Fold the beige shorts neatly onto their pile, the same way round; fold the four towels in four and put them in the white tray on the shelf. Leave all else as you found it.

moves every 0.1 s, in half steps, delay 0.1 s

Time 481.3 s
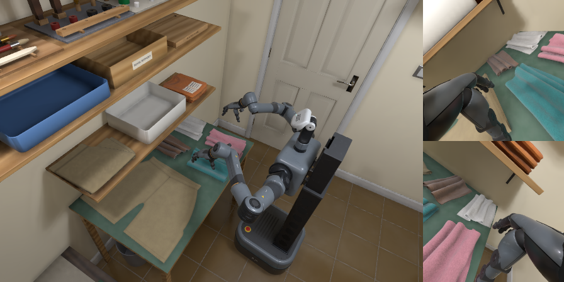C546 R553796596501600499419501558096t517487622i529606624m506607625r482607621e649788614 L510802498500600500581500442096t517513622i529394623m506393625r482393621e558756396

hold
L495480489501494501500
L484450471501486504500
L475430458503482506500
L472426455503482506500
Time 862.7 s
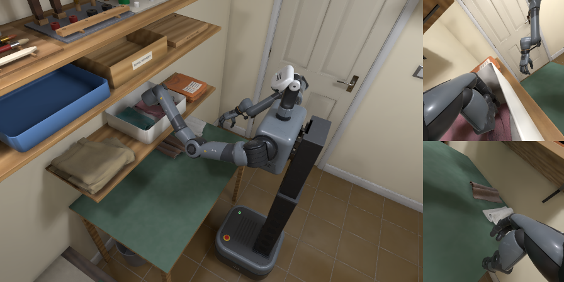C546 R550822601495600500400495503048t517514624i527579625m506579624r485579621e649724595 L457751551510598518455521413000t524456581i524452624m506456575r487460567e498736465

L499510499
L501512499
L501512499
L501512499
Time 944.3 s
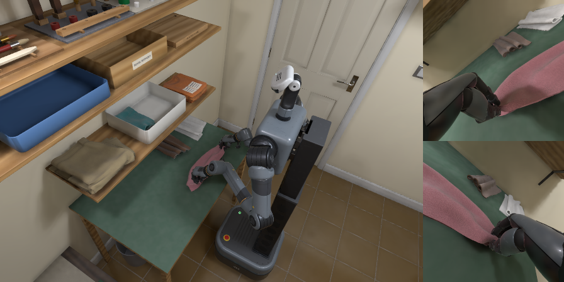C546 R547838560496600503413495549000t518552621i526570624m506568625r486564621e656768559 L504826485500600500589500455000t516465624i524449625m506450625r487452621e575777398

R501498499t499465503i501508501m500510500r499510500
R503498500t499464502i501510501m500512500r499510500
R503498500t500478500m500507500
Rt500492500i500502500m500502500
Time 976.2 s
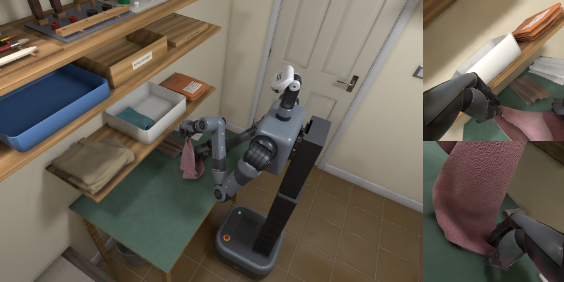C546 R503842538495600500400495503022t516523624i525563625m506560625r487556621e612776569 L485754503486598511578518440000t516465624i524448625m506450625r487452621e535781435

Ri499493499m500494499r501494499
Rt501508500i499494500m500495500r500495499
Rt501506500i499493500m500495500
R504506502t501507500i499493500m500494500
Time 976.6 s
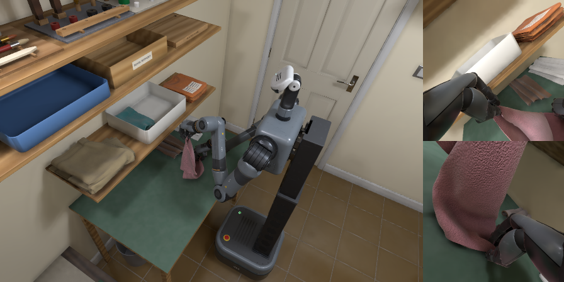C546 R503842538495600500400495503008t516531624i524557625m506554625r487549621e612776569 L484754503486598511578518440000t516465624i524448625m506450625r487452621e535781435

R504508502t501509499i499491498m500493499
Rt500508499i500495498m500498498
Rt502517495i499488496m500493497
Rt504530488i498482492m500489494
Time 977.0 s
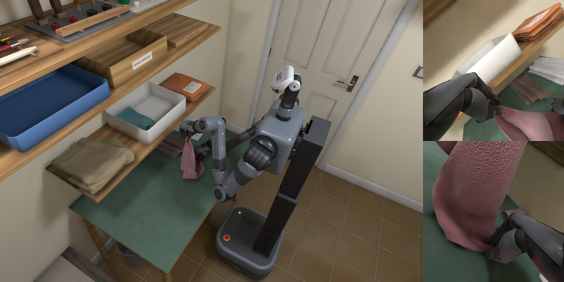C546 R503842538494600501400494503004t516533625i524553626m506553626r487548621e612776569 L484754503486598511578518440000t516465624i524448625m506450625r487452621e535781435

Rt506539481i498477489m500486493
Rt506538482
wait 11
R514480512499504499500 L493506484497500497500
R523454519499508499500 L487512471496500496500
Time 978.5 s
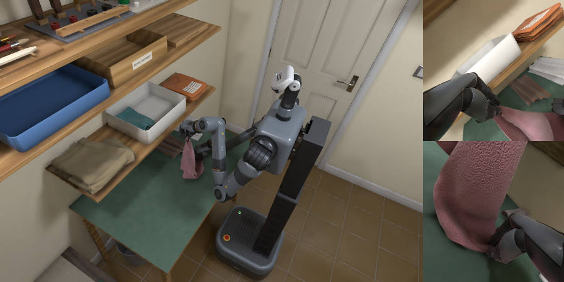C546 R503842538494600500400494503000t516535624i524552625m506552625r487548621e612776569 L484754503486598511578518440000t516465624i524448625m506450625r487452621e535781435

R525440521500510500500 L486514464497500494500
R525440521501510499500 L488512464496500496500
R526442522500510497500 L490516466495500494500
R526444525499510496500 L491518467495498494500
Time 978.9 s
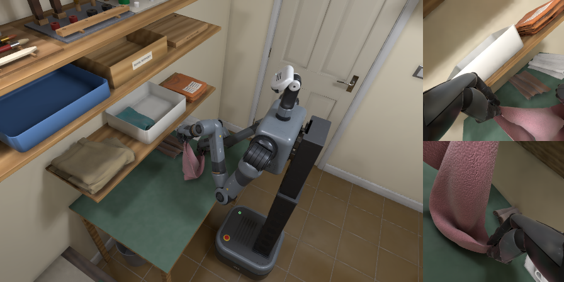C546 R508831542495600500401495510000t515535624i524552625m506552625r487548621e618774572 L482757496489599508579514440000t516465624i524448625m506450625r487452621e537782431

R529446528499510496500 L493520469495498494500
R530448529500510497500e525476523 L494520470496498496500
R532448531500510497500 L495520469496498496500
R530448529502510496500 L495520469496498496500
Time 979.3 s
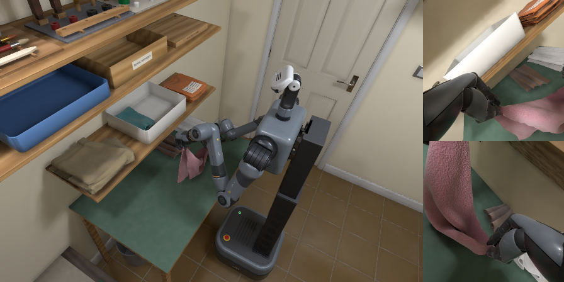C546 R514819548497600500402497517000t515535624i524552625m506552625r487548621e624770577 L480761489493600505580508440000t516465624i524448625m506450625r487452621e540782428

R532448528500510494500 L495522472495498494500
R529446528499510496500 L495524472496498493500
R527444526499508496500 L497526470496498493500
R528444524499508496500 L498526472496498496500
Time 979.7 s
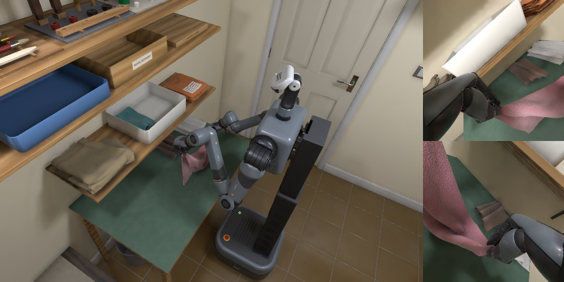C546 R521807554500600500403500525000t515535624i524552625m506552625r487548621e630765581 L479766482498600502581503441000t516465624i524448625m506450625r487452621e543783424

R528442521500508494500 L499528473496498496500
R526442519500508494500 L499530473496498496500
R525442521499508496500e508474520 L498532472495498494500
R525444521497508494500e506476519 L499532473495500494500
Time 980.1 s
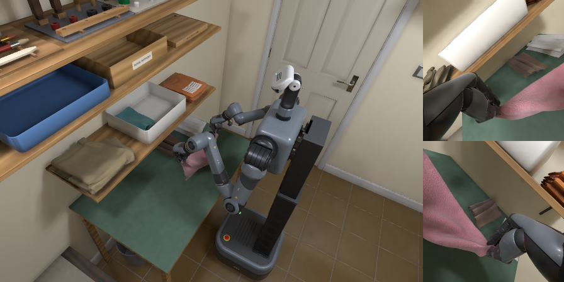C546 R527795559503600499405503530000t515535624i524552625m506552625r487548621e633760584 L479772476501600499582498443000t516465624i524448625m506450625r487452621e548783420

R519450515497508494500e500504497 L501528480496500496500
R514458509e491566440 L502522484497498497500
R514464509502504496500e475612386 L502520484497498497500
R514474509502504496500e467598386 L500516486
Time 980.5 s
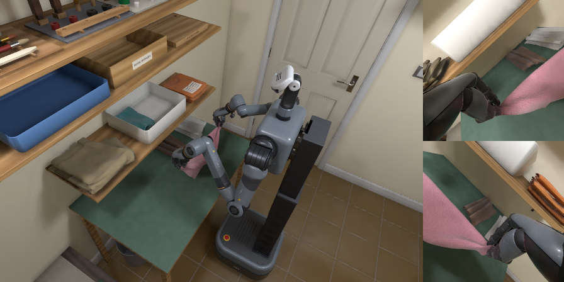C546 R531784562505600497406506535000t515535624i524552625m506552625r487548621e634763581 L480778471505600496582494443000t516465624i524448625m506450625r487452621e552784417

Re478546438 L499508493
L500502500
R500502503
hold
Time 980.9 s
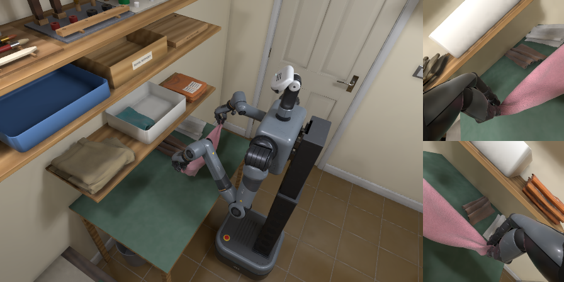C546 R533781563507600498407507536000t515535624i524552625m506552625r487548621e630776566 L480780469506600496582493444000t516465624i524448625m506450625r487452621e553784416

hold
L500500497501500499500
hold
hold
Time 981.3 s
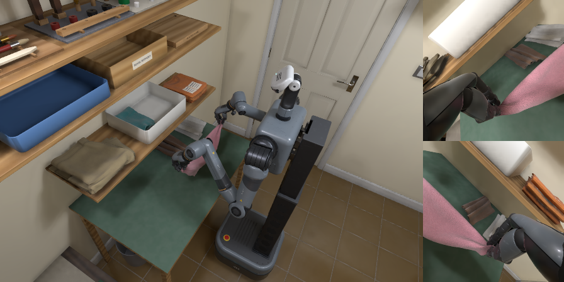C546 R533781564507600498407507536000t515535624i524552625m506552625r487548621e630776566 L480780470506600496582493444000t516465624i524448625m506450625r487452621e553784416

hold
hold
hold
hold
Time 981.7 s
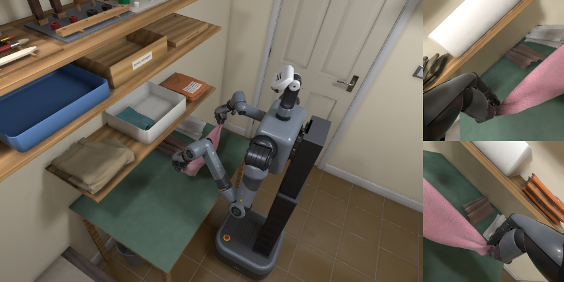C546 R533781564507600498407507536000t515535624i524552625m506552625r487548621e630776566 L480780470506600496582493444000t516465624i524448625m506450625r487452621e554784416

hold
hold
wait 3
R517498489496502493500e473542421 L516500491495500494500
R533496480493502487500e447566352 L535500481492500488500
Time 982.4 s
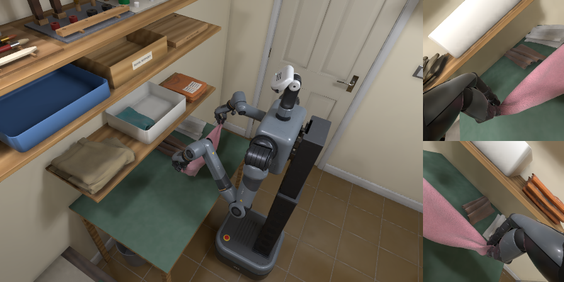C546 R533781564507600498407507536000t515535624i524552625m506552625r487548621e630776566 L480780470506600496582493444000t516465624i524448625m506450625r487452621e554784416

R535496476492500483500e443546375 L535500479489500485500
R525496480492500480500e455516446 L525500482488500484500
R510506493 L510506496
R494520508501500499500 L494518508500502500500
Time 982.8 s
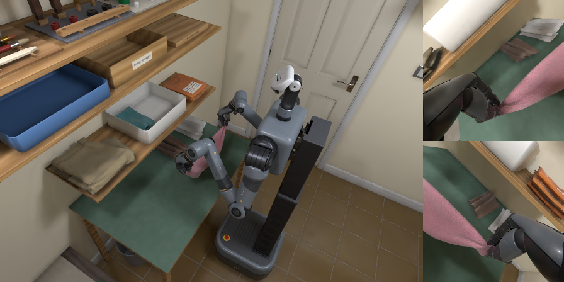C546 R540780559517598492409519536000t515535624i524551625m506552625r487548621e620785544 L487780465516598489581481445000t516465624i524448625m506450625r487452621e553784416

R484528512504500507500 L483526514507502507500
R478528512505500511500 L477528513507500510500
R474526513507500513500 L473526512508500512500
R470522517505500511500 L470522515508500512500
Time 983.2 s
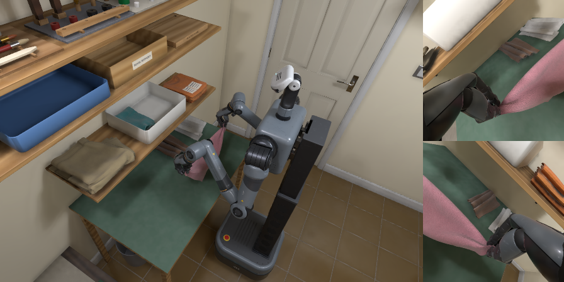C546 R537785561514599494408516537000t515535624i524551625m506552625r487548621e623785544 L484785468513599491581484444000t516465624i524448625m506450625r487452621e555784415

R468518519504500513500 L468518519507500510500
R468516519504500513500 L468516522507500510500
R471516519505500511500 L468516519507500510500
R470516517504500510500 L470518515505500509500
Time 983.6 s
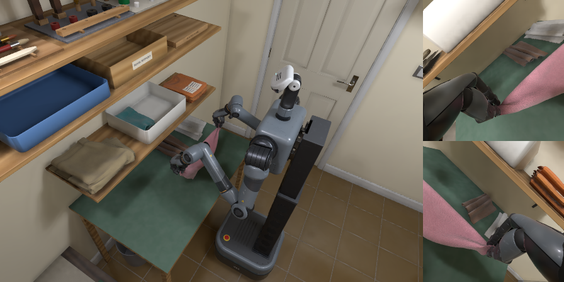C546 R530790565506600497407506537000t515535624i524552625m506552625r487548621e625785544 L476789472505600496582494443000t516465624i524448625m506450625r487452621e556784415

R470518517504500510500 L471518516507500507500
R470520517504500510500 L470518517507500507500
R471520519504500507500 L470520517505500509500
R473520517504500507500 L471520516505500509500
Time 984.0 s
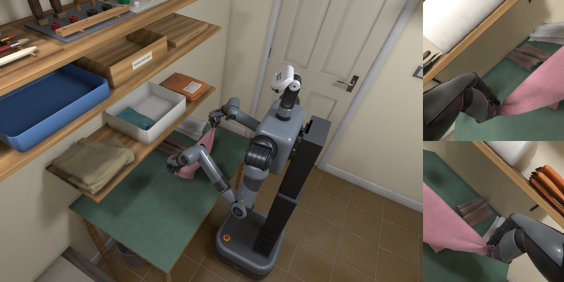C546 R523794569499600500407499537000t515535624i524552625m506552626r487548621e624785544 L470793475500600500582501443000t516465624i524448625m506450625r487452621e556784416

R474522516503500509500 L474522516505500509500
R475524515503500509500 L475524515504500507500
R475526515504500507500 L475526515504500504500
R477528513503500506500 L474528513504500504500
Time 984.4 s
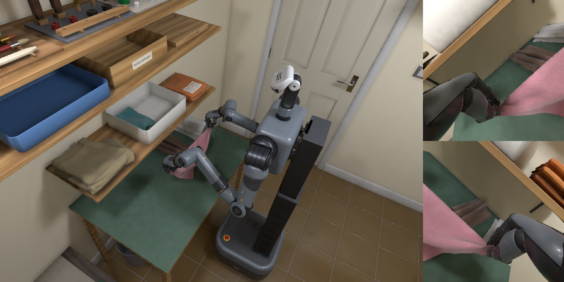C546 R517798572493600502407493537000t515535624i524552625m506552626r487548621e623785545 L464798479494600504582507443000t516465624i524448625m506450625r487452621e555784418

R477530513503500506500 L476530512503498506500
R477530513503500506500 L478530512503498506500
R480532511503500506500 L480530513504500504500
R483532511503500506500 L480532511504500504500
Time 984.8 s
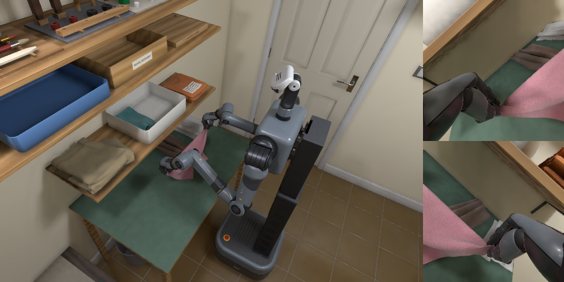C546 R511805575490599504408489537000t515535624i524552625m506552626r487548621e622785545 L458805482491599506582511444000t516464624i524448625m506450625r487452621e554784420

R483532511501500504500 L481534509503500506500
R483534511501500504500 L484534509503500506500
R484536509501500504500 L484536509
R486536508501500504500 L486536508503500503500
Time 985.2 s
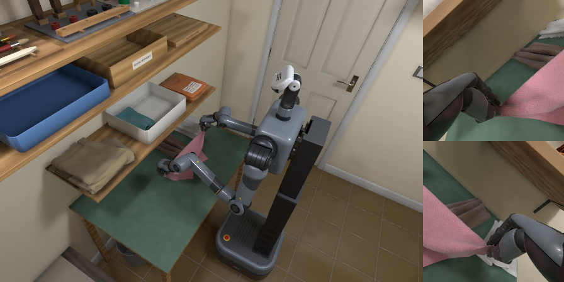C546 R507812578487599505408486537000t515535624i524552625m506552626r487548621e621785545 L454812484488599508581515444000t516464624i524448625m506450625r487452621e553785421

R491526505 L490526507503500503500
R497512503501500501500 L497512503
R500502500
hold
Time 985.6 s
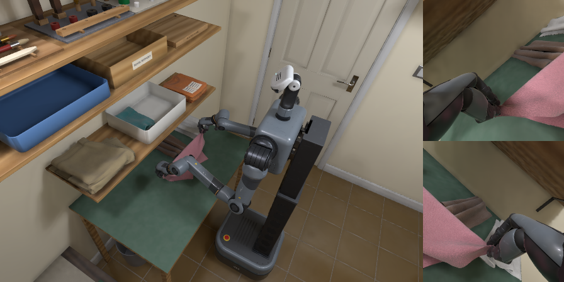C546 R505818579485599506408484537000t515535624i524552625m506552626r487548621e620785544 L452818486486599509581517444000t516464624i524448625m506450625r487452621e553785422

hold
hold
hold
hold
R490516504501502504500 L496502501503500503500
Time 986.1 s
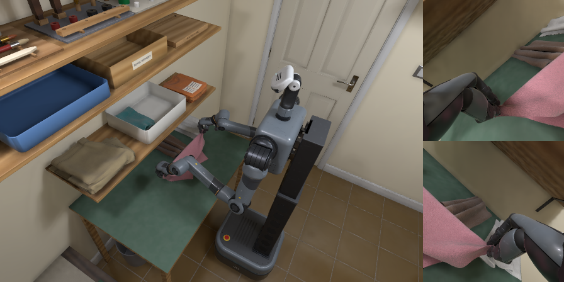C546 R505818579485599506408483537000t515535624i524552625m506552626r487548621e620785544 L452818485486599509581517444000t516464624i524448625m506450625r487452621e553785422

R481530506503502509500e496500504 L493506504503500506500
R479538506503502509500e498498513 L491510505504500507500
R483538508504504507500e496500504 L491510505505500506500e497498491
R487540504e492502494 L493508504504500504500e493496484
